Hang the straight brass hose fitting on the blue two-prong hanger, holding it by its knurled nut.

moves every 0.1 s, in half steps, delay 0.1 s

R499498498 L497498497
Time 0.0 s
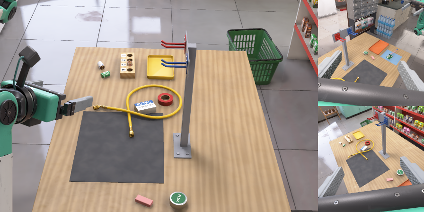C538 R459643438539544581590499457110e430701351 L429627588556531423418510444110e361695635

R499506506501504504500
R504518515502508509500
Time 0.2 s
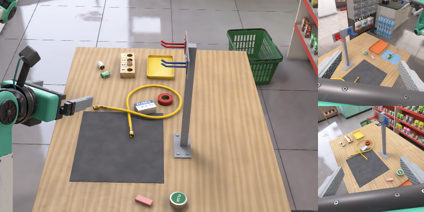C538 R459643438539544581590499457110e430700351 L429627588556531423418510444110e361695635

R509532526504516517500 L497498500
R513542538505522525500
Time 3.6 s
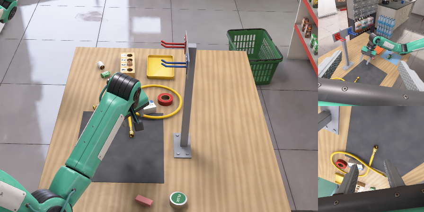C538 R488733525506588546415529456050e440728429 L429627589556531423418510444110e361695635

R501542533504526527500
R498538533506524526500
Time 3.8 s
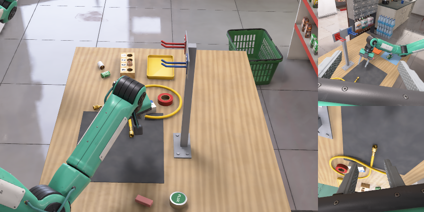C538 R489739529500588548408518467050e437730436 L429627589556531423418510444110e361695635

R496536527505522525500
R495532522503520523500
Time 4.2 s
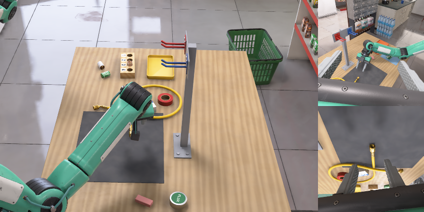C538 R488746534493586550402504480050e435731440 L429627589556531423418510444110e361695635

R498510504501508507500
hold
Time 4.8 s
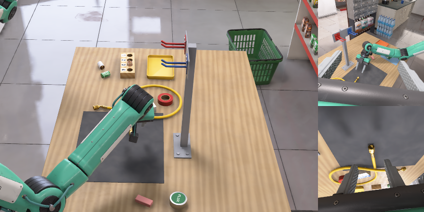C538 R488748536492586551401500484050e433731442 L429627589556531423418510444110e361695635

R496496495
hold
R497496497
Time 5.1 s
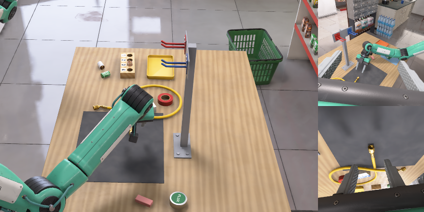C538 R488748535492586551401500484050e433731442 L429627589556531423418510444110e361695635

hold
hold
R494518502501502502492
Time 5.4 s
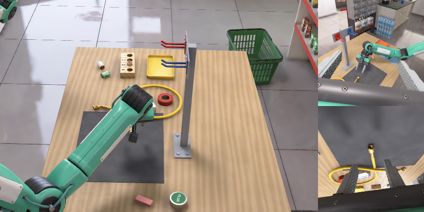C538 R488748535492586551401500484050e433731442 L429627589556531423418510444110e361695635

R492538506501504502500
R490554513503504500500
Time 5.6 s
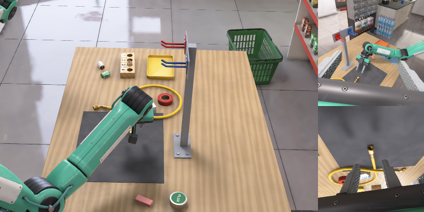C538 R487750536492585552401499485042e433732442 L429627589556531423418510444110e361695635

R492554519502504499500
R494546518
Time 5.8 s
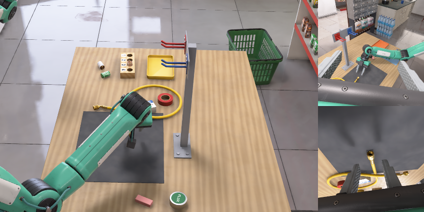C538 R487756538492585552401500486042e431733442 L429627589556531423418510444110e361695635

R497532515e508494501
R496522511e510492497
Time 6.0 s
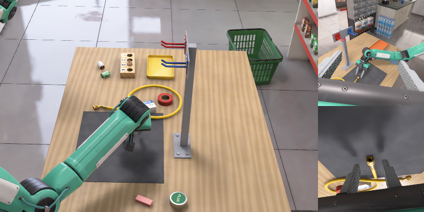C538 R486761540493585552401500487042e429734443 L429627589556531423418510444110e361695635

R499514506e506496501
R497506503
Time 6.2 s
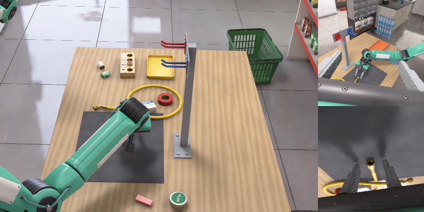C538 R486763541493585552401500487042e430734442 L429627589556531423418510444110e361695635

hold
hold
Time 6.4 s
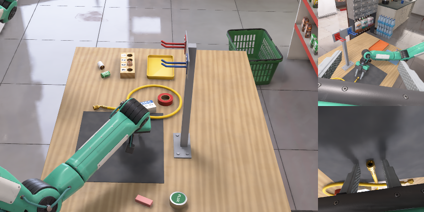C538 R486764541493585552401500487042e430734443 L429627589556531423418510444110e361695636

hold
R498504501500502500494
R498510504500502500485
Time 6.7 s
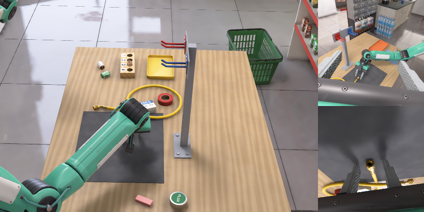C538 R486764541493585552401500487042e430734443 L429627589556531423418510444110e361695636

R497508505
R498502501
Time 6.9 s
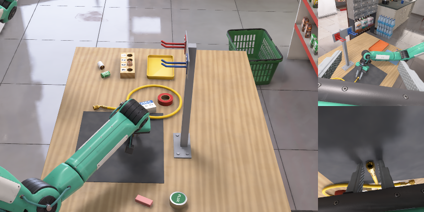C538 R486765542493585552401500488027e430734443 L429627589556531423418510444110e361695636

hold
R499498498500500500473
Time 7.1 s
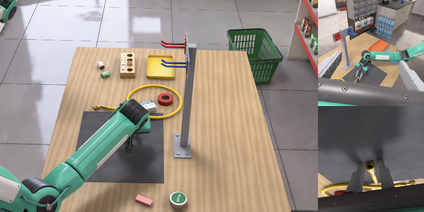C538 R486766542494585552401500488027e430734443 L429627589556531423418510444110e361695636

hold
hold
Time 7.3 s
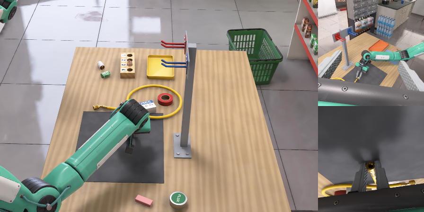C538 R486766542493585552401500488015e430734443 L429627589556531423418510444110e361695636

hold
R499496498
R500486500499500493500
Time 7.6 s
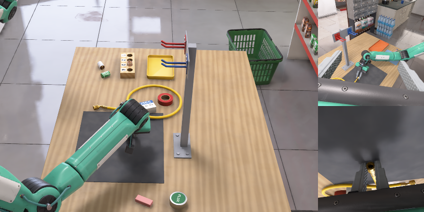C538 R486766542493585552401500488015e430734443 L429627589556531423418510444110e361695636

R503470500499498483500
R506450501497494471500
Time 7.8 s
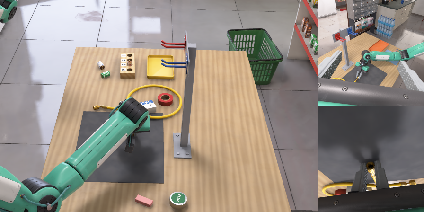C538 R486764543496586552401503488015e430734443 L429627589556531423418510444110e361695636

R506434501495492465500
R506422501495492463500
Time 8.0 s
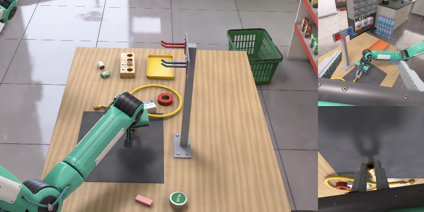C538 R487759543505586550402514485015e431733442 L429627589556531423418510444110e361695636

R504420502495490463500
R504416502494486461500
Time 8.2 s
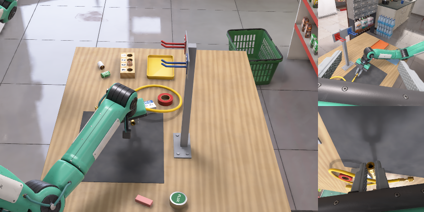C538 R488751543515586549405527482015e433732441 L429627589556531423418510444110e361695636

R503414503495484463500e549458481
R500408503494484464500e553452480
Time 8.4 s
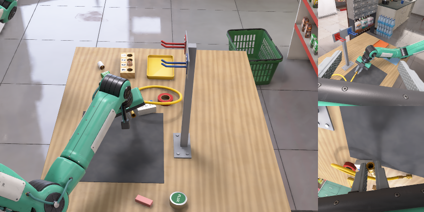C538 R488740544526584548413542475015e438728439 L429627589556531423418510444110e361695636

R498406501495482465500e545454489
R496404501493480467500
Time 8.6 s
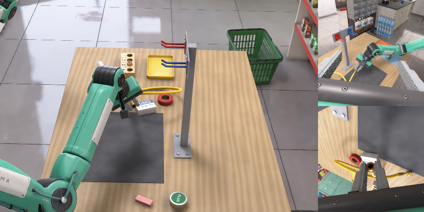C538 R489733544532582548418549470015e441725437 L429627589556531423418510444110e361695636

R494402502493478467500
R491398502493478467500
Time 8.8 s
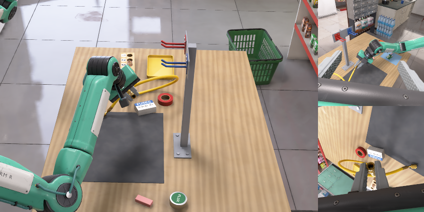C538 R488723544538579548427558463015e445721437 L429627589556531423418510444110e361695635

R491396502493476469500
R488396502492476471500
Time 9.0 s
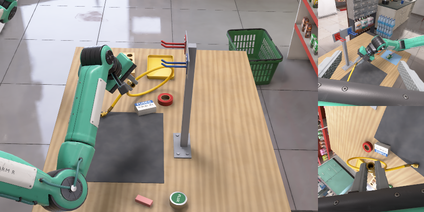C538 R488713545543575549438565456015e449716437 L429627589556531423418510444110e361695635

R487396503492476471500
R486408501493478475500
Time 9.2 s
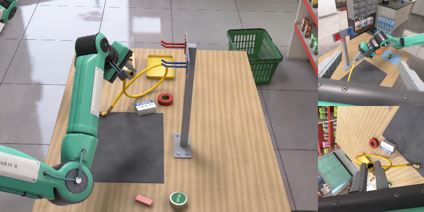C538 R487702545547572551449569449015e453710437 L429627589556531423418510444110e361695635

R488420502494480479500
R490438500493486485500
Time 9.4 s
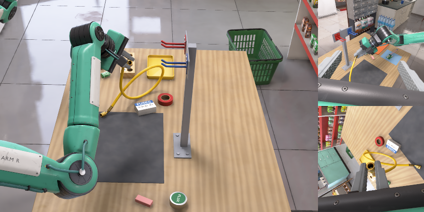C538 R486693546549570553460571443015e456704438 L429627589556531423418510444110e361695635

R492456499496490488500
R494476499
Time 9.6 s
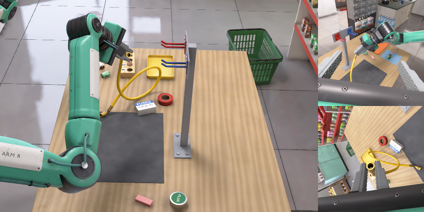C538 R485687546550569553466572439015e458700438 L429627589556531423418510444110e361695635

hold
hold
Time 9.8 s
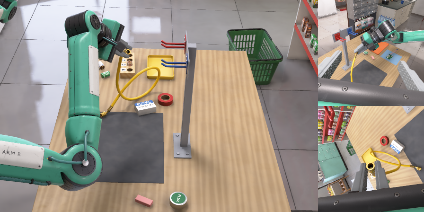C538 R485685546550568554468572438015e459698439 L429627589556531423418510444110e361695635

hold
R485488484501496504500
R473478470501490507500
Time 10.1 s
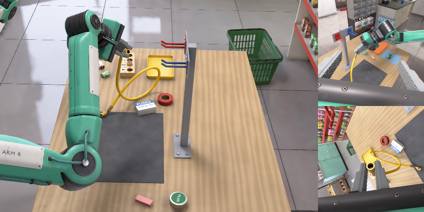C538 R485685546550568554468572439015e459698439 L429627589556531423418510444110e361695635

R462464451500484510500
R458452439497478513500
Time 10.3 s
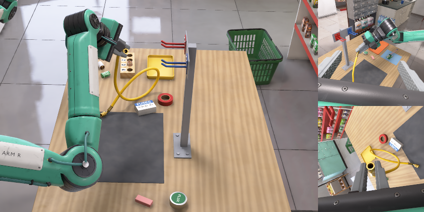C538 R481683543546569556469571437015e460698435 L429627589556531423418510444110e361695635

R463444435490472510500
R479442440484470505500
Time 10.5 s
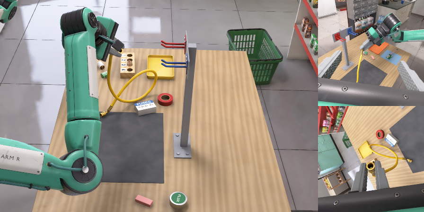C538 R478679538540571558470570435015e460697433 L429627589556531423418510444110e361695635

R497448446479474496500
R511456453474478487500
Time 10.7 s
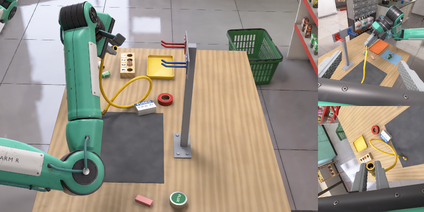C538 R476673532532575558476565428015e463693430 L429627588556531423418510444110e361695635

R517466458472486482500e524422473
R521472460471492477500e525406461
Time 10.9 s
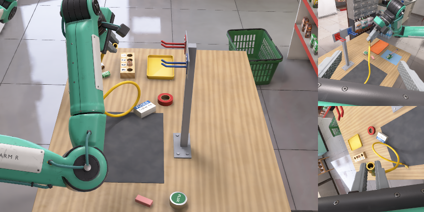C538 R477669527531579553485559421015e465687428 L429627589556531423418510444110e361695635

R521480462473498476500e520406461
R519486466474500475500e513412466
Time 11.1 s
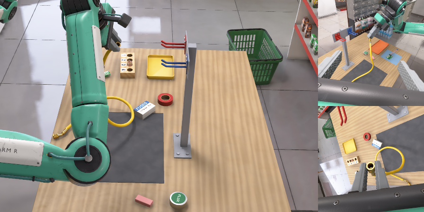C538 R480665522538582544493549413015e469672422 L429627589556531423418510444110e361695635

R520488471474502472500e507414474
R521492475474504472500e505420481
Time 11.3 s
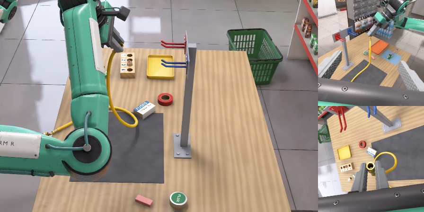C538 R482664519545581536497542409015e469663419 L429627588556531423418510444110e361695635

R522492480477504472500e501434492
R520498484477504472500e497438497
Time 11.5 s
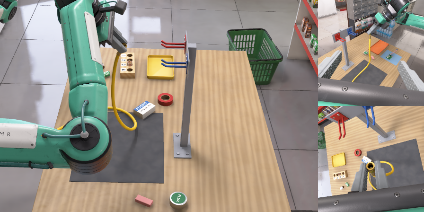C538 R484663517552580530499535406015e470659418 L429627589556531423418510444110e361695635

R524496491478504469500e495430507
R523500497478506469500e495446517
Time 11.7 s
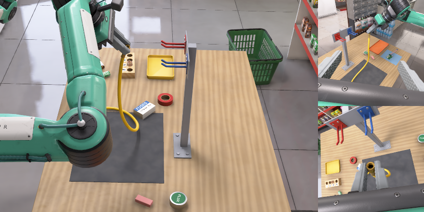C538 R487664516563575521502525403015e469649418 L429627589556531423418510444110e361695636

R525498503478506469500e496460529
R523502507479504471500e492456532
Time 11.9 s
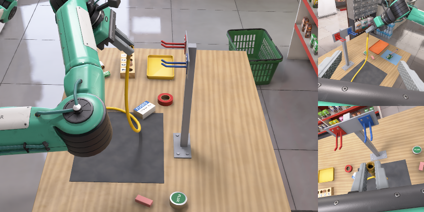C538 R489664516569571515502519402015e469646419 L429627589556531423418510444110e361695636

R523502512481504474500e490446532
R520502512484504477500e490454532
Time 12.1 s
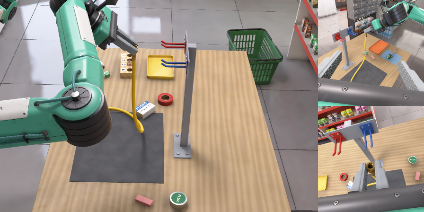C538 R492664517577564508502511401015e468642422 L429627589556531423418510444110e361695635

R514502511488502482500e491470530
R509502508493500488500e493480523
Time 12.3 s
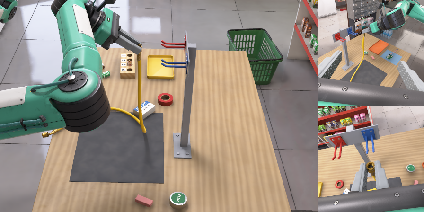C538 R495665518582557503501505400015e467636425 L429627589556531423418510444110e361695635

R505500503496500493500e496486514
Re498494507
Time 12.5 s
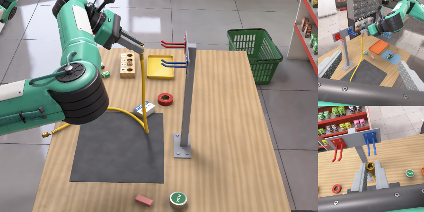C538 R496665520584554501501501400015e466634427 L429627589556531423418510444110e361695635

R497498497500500500500
hold
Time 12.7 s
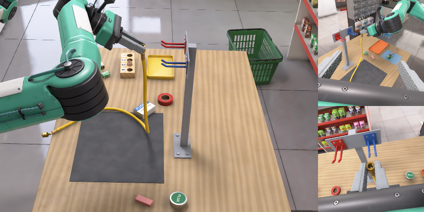C538 R497665520585552501501501400015e466633428 L429627589556531423418510444110e361695635

R499498496
R510508497500500503500
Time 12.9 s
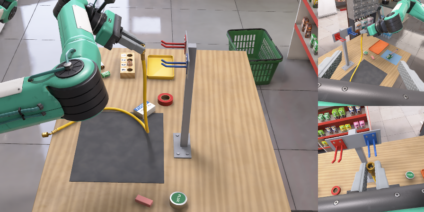C538 R497665520585553501501501400015e466633428 L429627589556531423418510444110e361695635

R525516495499500506500
R536522494501502507500
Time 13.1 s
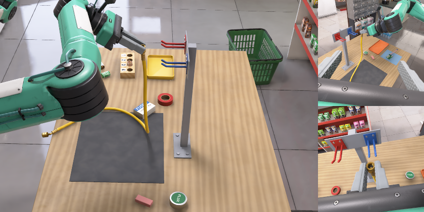C538 R497666520585553501501501400015e466634428 L429627589556531423418510444110e361695635

R541520493501502507500
R536514494
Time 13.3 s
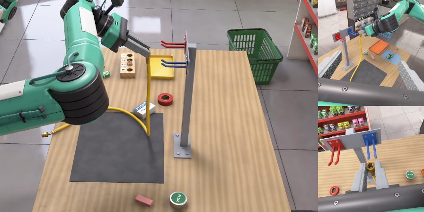C538 R501668520583556500500500400015e467635427 L429627589556531423418510444110e361695635

R527506496
R523500497
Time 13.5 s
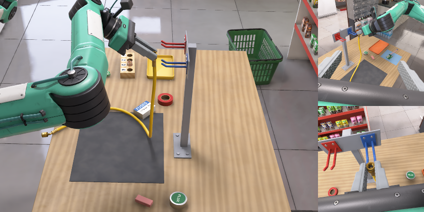C538 R506670519582558500500500400015e467637426 L430627589556531423418510444110e361695635

R523498497
R526498497
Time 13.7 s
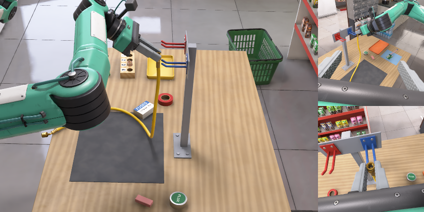C538 R509671519582557500500500400015e467638426 L429627589556531423418510444110e361695635

R526498497
R529500497
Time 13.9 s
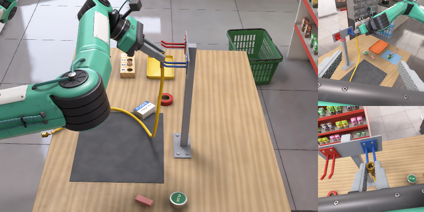C538 R511671519582557500500500400015e467638426 L429627589556531423418510444110e361695635

R529502497
R526506497
